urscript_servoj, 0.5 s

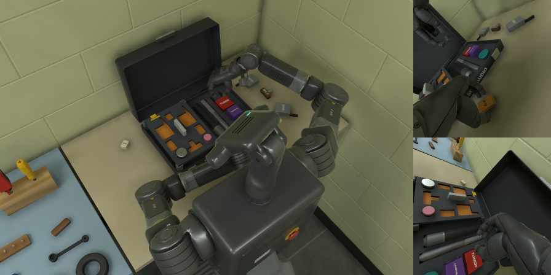R joints 52 57 -44 95 82 -67 -19, 505 -288 152, 0 0 -100, 70 71 0, 20, tips 15 29 124, 23 65 125, 6 64 125, -10 40 66, -21 39 59. L joints 49 -8 -91 99 14 -90 73, 290 -198 26, 0 1 -100, -89 45 0, 38, tips 15 -21 124, 24 -74 125, 6 -74 125, -10 -40 66, -21 -39 60. Torso joints 352. Base. Camera -258 328 1268, 46 -33 -82, -59 -81 0
servoj([0.9043, 1.0004, -0.7714, 1.6616, 1.4355, -1.1762, -0.3262]) # right
rq_move(202) # right
set_thumb([0.015, 0.029, 0.124]) # right
set_index([0.023, 0.065, 0.125]) # right
set_middle([0.006, 0.064, 0.125]) # right
set_ring([-0.010, 0.040, 0.066]) # right
set_little([-0.021, 0.039, 0.059]) # right
servoj([0.8638, -0.1327, -1.5885, 1.7241, 0.2460, -1.5712, 1.2749]) # left
rq_move(153) # left
set_thumb([0.015, -0.021, 0.124]) # left
set_index([0.024, -0.074, 0.125]) # left
set_middle([0.006, -0.074, 0.125]) # left
set_ring([-0.010, -0.040, 0.066]) # left
set_little([-0.021, -0.039, 0.060]) # left
set_torso([0.352])
set_base([0.000, 0.000, 0.0000])

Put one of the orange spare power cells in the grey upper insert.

set_thumb([0.015, 0.030, 0.124]) # right
set_little([-0.021, 0.039, 0.060]) # right
servoj([0.8564, -0.1324, -1.5947, 1.7093, 0.2373, -1.5547, 1.2762]) # left
rq_move(192) # left
set_thumb([0.015, -0.028, 0.124]) # left
set_index([0.024, -0.067, 0.125]) # left
set_middle([0.006, -0.064, 0.125]) # left
